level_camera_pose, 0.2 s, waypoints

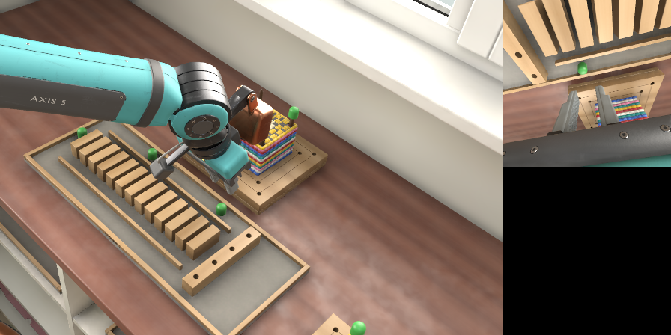R 33 706 684, 24 94 26, -74 0 68, 27. Camera 1593, 8 70 71, 99 -11 0
R508676421524594526426500568027

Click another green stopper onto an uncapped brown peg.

R506683418523594525426500568027
